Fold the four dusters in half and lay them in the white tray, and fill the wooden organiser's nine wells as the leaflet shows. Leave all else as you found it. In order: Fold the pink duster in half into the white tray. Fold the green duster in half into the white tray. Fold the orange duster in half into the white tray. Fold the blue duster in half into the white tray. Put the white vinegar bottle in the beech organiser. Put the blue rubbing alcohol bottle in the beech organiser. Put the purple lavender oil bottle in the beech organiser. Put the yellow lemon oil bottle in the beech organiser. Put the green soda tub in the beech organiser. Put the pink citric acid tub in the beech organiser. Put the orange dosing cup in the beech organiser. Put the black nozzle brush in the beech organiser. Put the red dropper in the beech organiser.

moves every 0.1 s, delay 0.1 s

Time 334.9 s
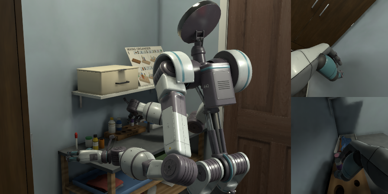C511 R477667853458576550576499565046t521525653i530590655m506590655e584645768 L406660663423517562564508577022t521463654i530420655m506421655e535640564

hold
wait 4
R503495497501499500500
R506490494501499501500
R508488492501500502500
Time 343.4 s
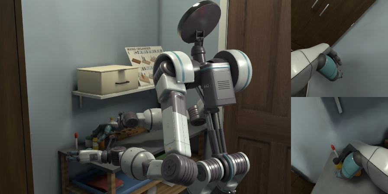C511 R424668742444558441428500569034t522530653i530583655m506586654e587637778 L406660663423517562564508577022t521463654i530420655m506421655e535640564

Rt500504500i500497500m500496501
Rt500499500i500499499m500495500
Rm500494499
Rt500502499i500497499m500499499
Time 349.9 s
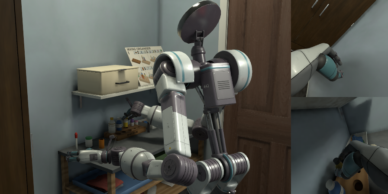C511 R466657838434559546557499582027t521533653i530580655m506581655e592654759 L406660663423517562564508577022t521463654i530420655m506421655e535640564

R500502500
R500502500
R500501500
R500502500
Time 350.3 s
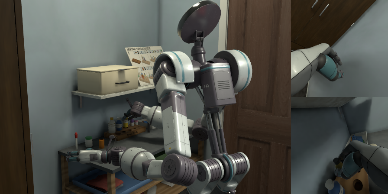C511 R466658838434559546557499582027t521533653i530580655m506581655e592654759 L406660663423517562564508577022t521463654i530420655m506421655e535640564

hold
R500501500
R501501500
R501502500
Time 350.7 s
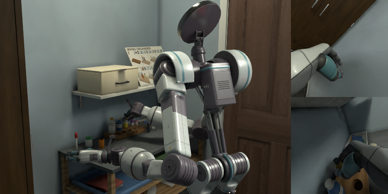C511 R466659838434559546557499582027t521533653i530580655m506581655e592654758 L406660663423517562564508577022t521463654i530420655m506421655e535640564

R500503500
R500503500
R500503500e502499502
R500504500
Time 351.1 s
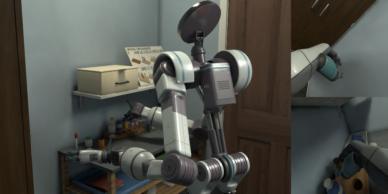C511 R466660838434559547557499582027t521533653i530580655m506581655e592655758 L406660663423517562564508577022t521463654i530420655m506421655e535640564

R500505500
R500505500
R500505500
R500505500
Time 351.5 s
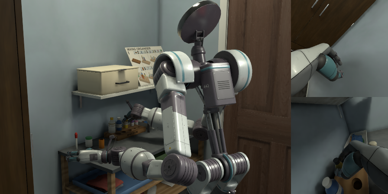C511 R466662838434559546557499582027t521533653i530580655m506581655e593655758 L406660663423517562564508577022t521463654i530420655m506421655e535640564

R500505500
R500504499
R500504499
R500503500
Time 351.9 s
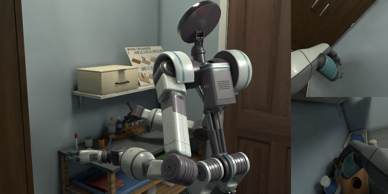C511 R466664838434559546557499582027t521533653i530580655m506581655e593655758 L406660663423517562564508577022t521463654i530420655m506421655e535640564

R500503500
R500503500
R500503500
hold
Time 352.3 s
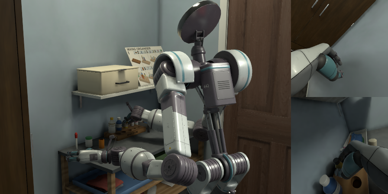C511 R466665838434559546557499582027t521533653i530580655m506581655e593655757 L406660663423517562564508577022t521463654i530420655m506421655e535640564

R500501500
R500502500
Rt503513497i500488496m499497499
hold
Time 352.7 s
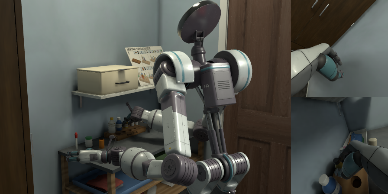C511 R466666838434559546557499582027t521533653i530580655m506581655e593655757 L406660663423517562564508577022t521463654i530420655m506421655e535640564

hold
hold
R500501500t503511497i500490497m500498499
Rt503509498i500492498m500499500
R500502500
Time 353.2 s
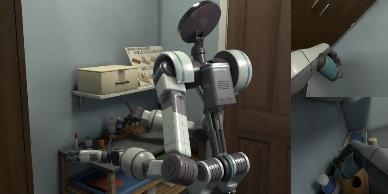C511 R466666838434559546557499582027t521532653i530579655m505581655e593655757 L406660663423517562564508577022t521463654i530420655m506421655e535640564

hold
R500502499
hold
R500500500t502511498i499491497m501498499
Ri499490497
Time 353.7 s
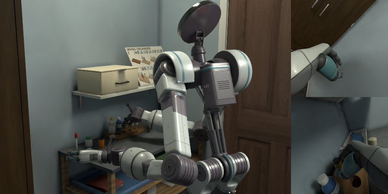C511 R466666838434559547557499582028t522532653i531580655m505581655e593656757 L406660663423517562564508577022t521463654i530420655m506421655e535640564

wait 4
Rt501509498i499492498
Rt500503499i500497499m500499500
Rt500499500i500501500m500501500
hold
Rt500499500i500501500m500501500
Rm500501500
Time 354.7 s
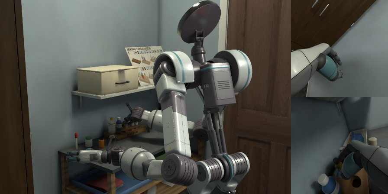C511 R466666838434559546557499582031t522530653i531582655m506582655e593656757 L406660663423517562564508577022t521463654i530420655m506421655e535640564

Rt500497500i500502500m500503500
Rt500495500i500508500m500507500
Rt500496500
Rt500499500i499504500
hold
